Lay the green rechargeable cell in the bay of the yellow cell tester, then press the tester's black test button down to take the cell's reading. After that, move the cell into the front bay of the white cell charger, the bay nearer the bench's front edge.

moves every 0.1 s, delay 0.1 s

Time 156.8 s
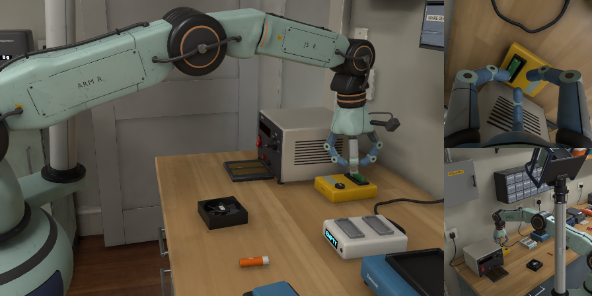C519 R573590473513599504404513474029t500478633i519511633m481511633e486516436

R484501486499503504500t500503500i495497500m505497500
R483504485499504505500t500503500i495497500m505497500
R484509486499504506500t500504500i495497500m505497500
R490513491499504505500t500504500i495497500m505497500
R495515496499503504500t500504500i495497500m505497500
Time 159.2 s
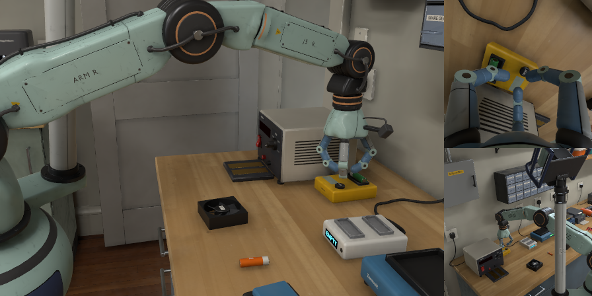C519 R567590468505600501402505479030t500476633i520512632m480511632e485512433

R515507512501498497500
R511512509501498497500
R508513505
R505512503500499498500
R502510502
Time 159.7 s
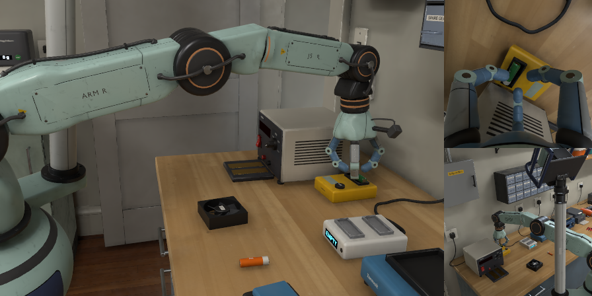C519 R574594473510599503404510476032t500475633i521512632m479512632e488526438

R501506501
R500503500
hold
hold
Ri501500501m499501501
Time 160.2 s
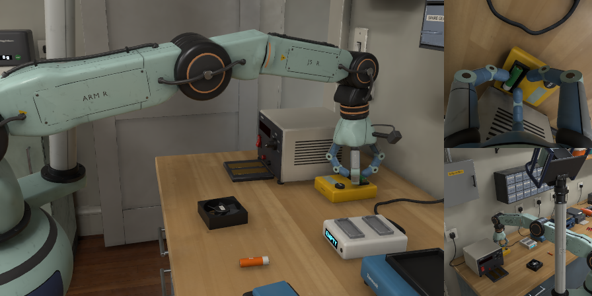C519 R575597474511599503404511475032t500475633i521512632m480512632e488527438

Rt500507500i496498501m504498501
Rt500506500
Ri496498500
Rt500504500i496497500m504498500
Ri496497500m504498500
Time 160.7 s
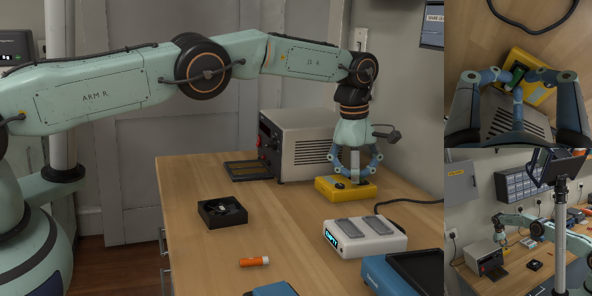C519 R575597474511599503404511475022t500481633i517510632m483510632e488527438

Rt500498499i496497500m504498500
Ri496497500m504498500
Rt500497500i496497500m504497500
Ri496498500m504497500
Ri496498500m504498500
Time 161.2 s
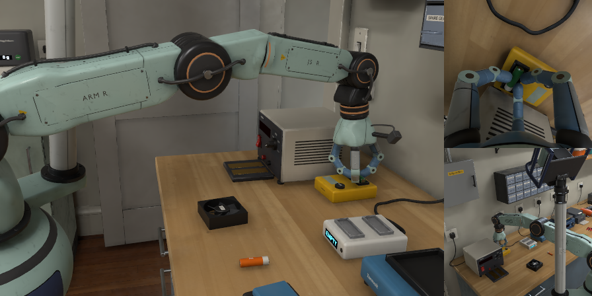C519 R575597474511599503404511475014t500480632i511506632m489506632e488527438

Ri496498500m504498500
Ri496498501m504498501
Ri501500500m504497500
Rt500503499i499499499m500499499
Rt500505498i496498497m503498497
